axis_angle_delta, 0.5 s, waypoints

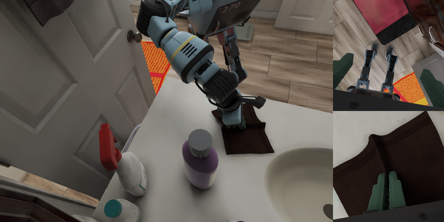R 638 -332 19, 24 36 -90, 83 -55 1, 5. L 401 -1 265, 0 0 -100, 0 -100 0, 110. Camera 870 -619 620, -55 10 -83, 37 92 -13

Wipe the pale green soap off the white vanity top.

right position: -2.4 -0.6 -0.2; rotation: -0.46 0.88 0.11 0.3; gripper: 0.6
